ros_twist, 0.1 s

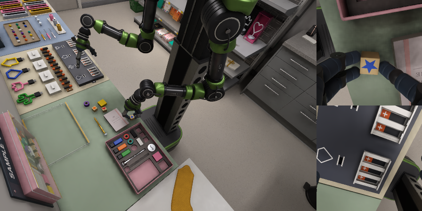R 422 -360 958, 0 0 -100, -87 -50 0, 126, tips 0 -75 146, 12 74 147, -12 74 147. L 339 108 878, -1 0 -100, 99 -17 -1, 22, tips 0 20 146, 12 -19 147, -12 -18 147. Base. Camera 612 554 1730, -43 -41 -80, -83 54 16

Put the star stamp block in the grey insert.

right_twist: {linear: {x: 0.000, y: 0.000, z: 0.000}, angular: {x: 0.00, y: 0.00, z: 0.00}}
right_gripper: {position: 0.126}
right_thumb: {thumb_x: 0.000, thumb_y: 0.000, thumb_z: 0.000}
right_index: {index_x: 0.000, index_y: 0.000, index_z: 0.000}
right_middle: {middle_x: 0.000, middle_y: 0.000, middle_z: 0.000}
left_twist: {linear: {x: 0.000, y: 0.000, z: 0.000}, angular: {x: 0.00, y: 0.00, z: 0.00}}
left_gripper: {position: 0.006}
left_thumb: {thumb_x: 0.000, thumb_y: -0.036, thumb_z: -0.009}
left_index: {index_x: 0.000, index_y: 0.036, index_z: -0.007}
left_middle: {middle_x: 0.000, middle_y: 0.025, middle_z: 0.002}
cmd_vel: {linear: {x: 0.000, y: 0.000}, angular: {z: 0.00}}
